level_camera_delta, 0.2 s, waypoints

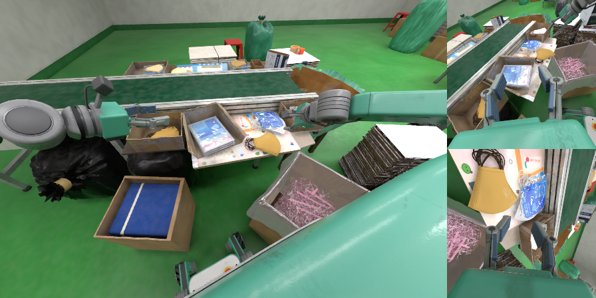R 271 404 482, -11 77 63, 22 -60 77, 41. L -178 251 332, 66 38 65, 70 0 -71, 61. Base. Head -25 50. Camera 1233, 0 77 64, 100 0 0

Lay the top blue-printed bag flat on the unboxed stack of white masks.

R497502508499509503500 L500500500 B500500500
